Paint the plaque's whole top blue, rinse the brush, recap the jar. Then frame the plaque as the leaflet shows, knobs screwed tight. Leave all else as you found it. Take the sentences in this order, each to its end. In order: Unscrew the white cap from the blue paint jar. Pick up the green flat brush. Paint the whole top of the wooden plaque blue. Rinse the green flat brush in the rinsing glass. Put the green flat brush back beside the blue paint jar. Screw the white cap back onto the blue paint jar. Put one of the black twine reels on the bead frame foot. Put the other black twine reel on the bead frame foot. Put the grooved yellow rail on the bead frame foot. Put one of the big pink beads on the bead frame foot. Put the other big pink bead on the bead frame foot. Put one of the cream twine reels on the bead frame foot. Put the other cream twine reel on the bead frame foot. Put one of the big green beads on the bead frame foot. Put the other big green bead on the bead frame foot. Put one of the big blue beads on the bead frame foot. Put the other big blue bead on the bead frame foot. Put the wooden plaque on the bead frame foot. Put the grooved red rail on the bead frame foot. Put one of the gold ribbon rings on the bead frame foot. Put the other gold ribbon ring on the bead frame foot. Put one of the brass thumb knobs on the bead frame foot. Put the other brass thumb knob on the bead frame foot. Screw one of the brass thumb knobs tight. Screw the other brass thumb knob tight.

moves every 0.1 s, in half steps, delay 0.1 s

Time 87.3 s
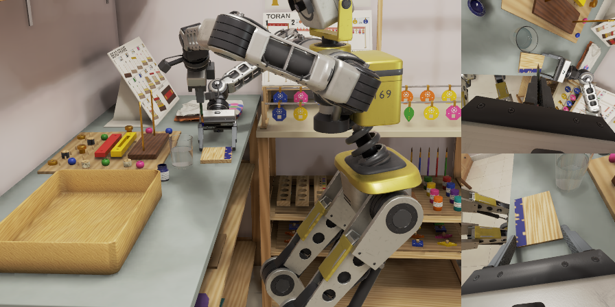C517 R485646711497567426400500504089e546577777 L481603682502579561502439579005e498547580

L540582543531500499500
L532580539525500499500
L528570537520500499500
L521552536511500500500
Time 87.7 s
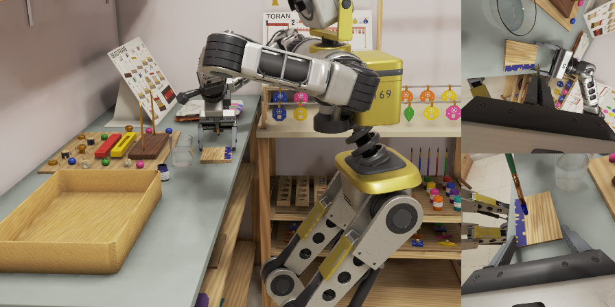C517 R485646711497567426400500504089e546577777 L488618690502567574502426567005e494555584

L514534529504500501500
L505516515
hold
hold
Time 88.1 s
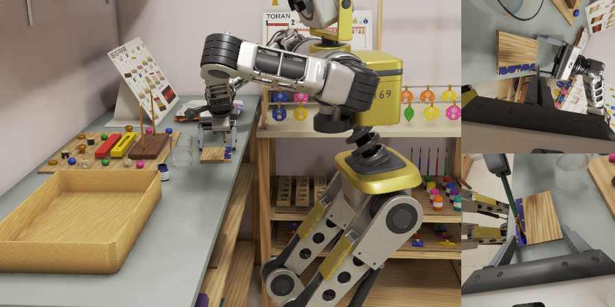C517 R485646711497567426400500504089e546577777 L490625695502564577502423564005e494554590

L500500500
hold
hold
hold
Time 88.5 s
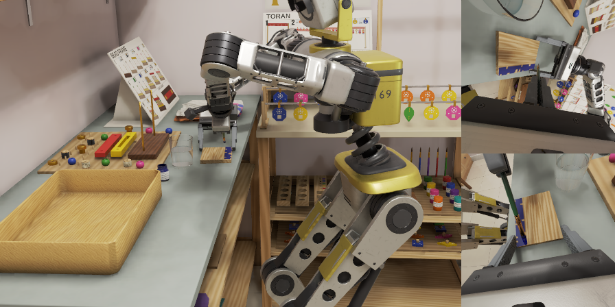C517 R485646711497567426400500504089e546577777 L490625695502564577502423564005e494554590

hold
hold
hold
hold
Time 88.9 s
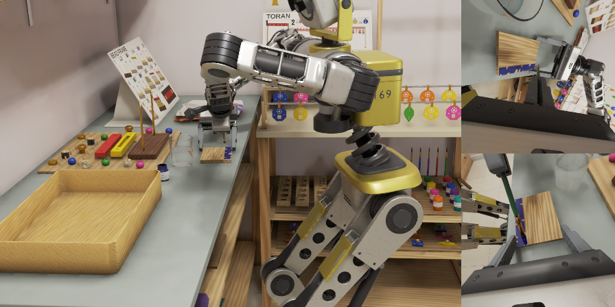C517 R485646711497567426400500504089e546577777 L490625695502564577502423564005e494554590

hold
hold
hold
hold
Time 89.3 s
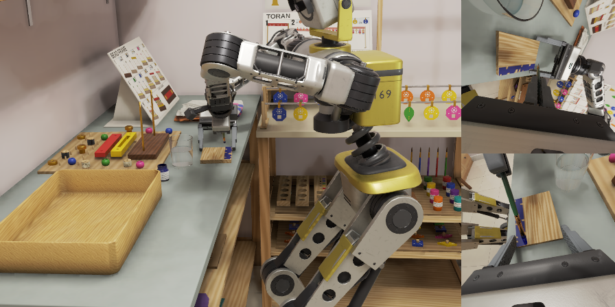C517 R485646711497567426400500504089e546577777 L490625695502564577502423564005e494554590

hold
hold
hold
hold
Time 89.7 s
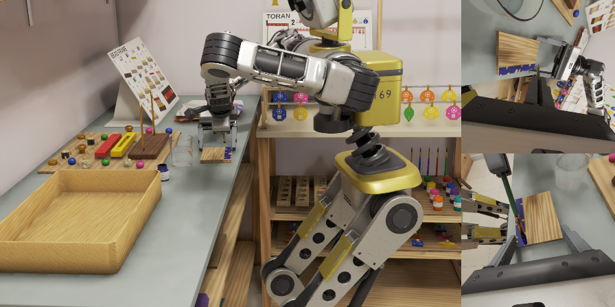C517 R485646711497567426400500504089e546577777 L490625695502564577502423564005e494554590

hold
hold
hold
hold
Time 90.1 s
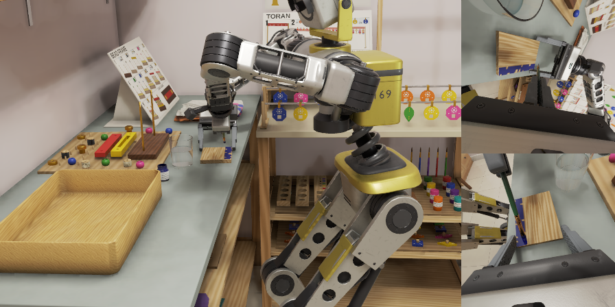C517 R485646711497567426400500504089e546577777 L490625695502564577502423564005e494554590

hold
hold
hold
hold
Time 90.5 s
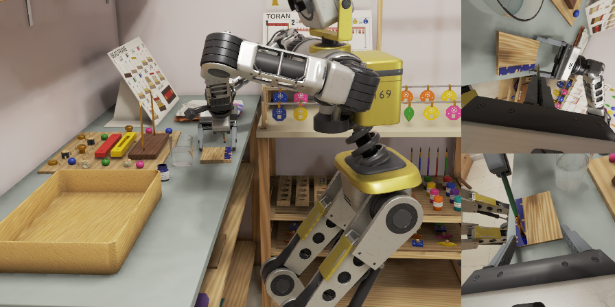C517 R485646711497567426400500504089e546577777 L490625695502564577502423564005e494554590

hold
hold
hold
hold
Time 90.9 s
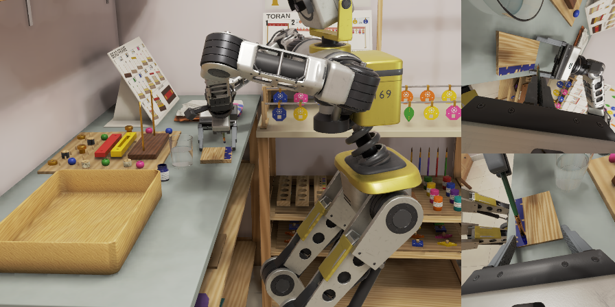C517 R485646711497567426400500504089e546577777 L490625695502564577502423564005e494554590

hold
hold
hold
hold
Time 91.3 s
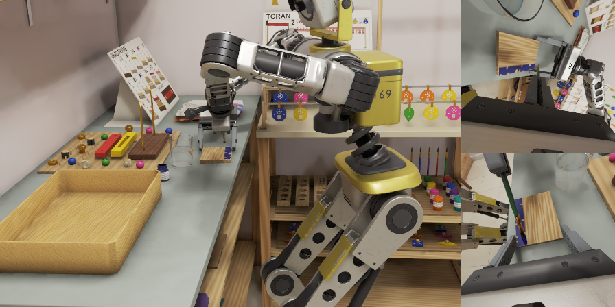C517 R485646711497567426400500504089e546577777 L490625695502564577502423564005e494554590

hold
L500506500
L500514500
L500516500500502500500
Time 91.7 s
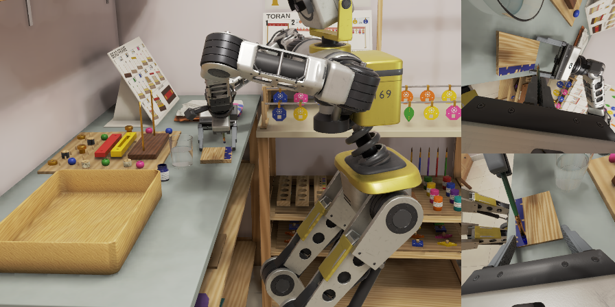C517 R485646711497567426400500504089e546577777 L490625695502564577502423564005e494555591

L500514500
L500508494
L501504490
L501502484499500499500
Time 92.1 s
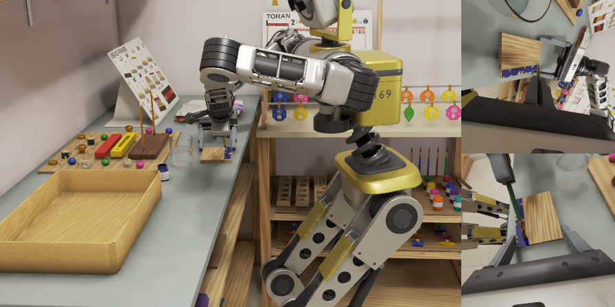C517 R485646711497567426400500504089e546577777 L490628695503563577503423563005e493557590

L499502480
L499502477
L499502477
L499502477
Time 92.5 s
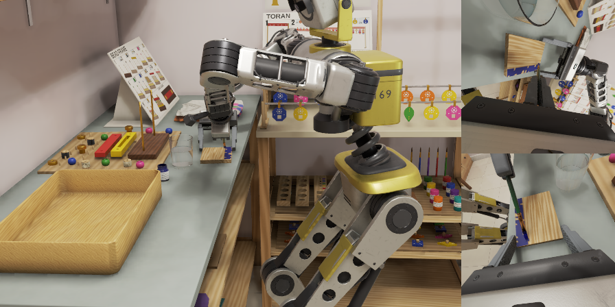C517 R485646711497567426400500504089e546577777 L490628691503563577502423563005e493558584

L501502479
L501502479
L499502477
L499504477
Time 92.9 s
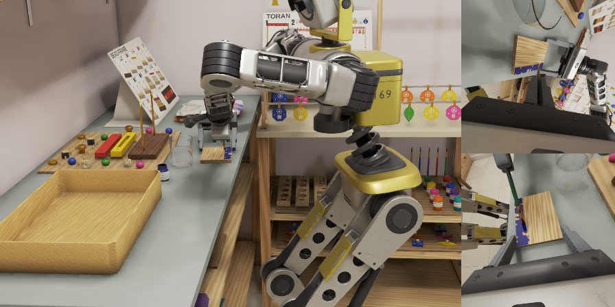C517 R485646711497567426400500504089e546577777 L490628685503563577502422563005e494559579

L501502479
L501502479
L498502479
L498502479
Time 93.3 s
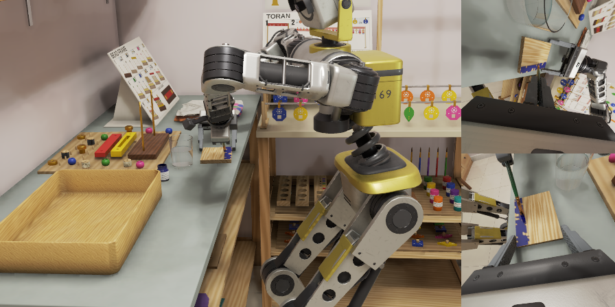C517 R485646711497567426400500504089e546577777 L490628681503563578502422563005e495560574

L499502477
L499502477
L501502479
L499504480
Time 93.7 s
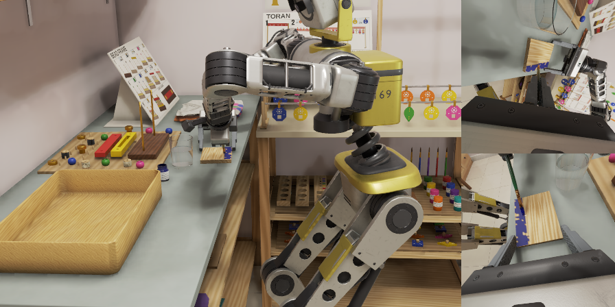C517 R485646711497567426400500504089e546577777 L490628677503563577502423563005e496561569

L498502479
L499502477
L499502477
L499502477
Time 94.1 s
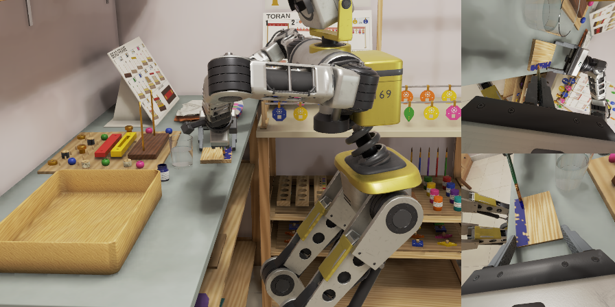C517 R485646711497567426400500504089e546577777 L490628672503563577502422563005e498563564

L499502477
L498502479
L498502479
L498502479
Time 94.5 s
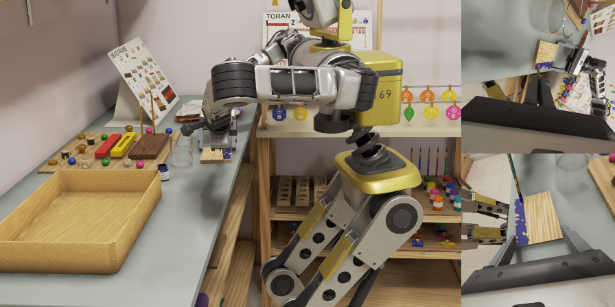C517 R485646711497567426400500504089e546577777 L490628667503563578502422563005e500565559

L499500480
L500492486
L500484494
L499486518
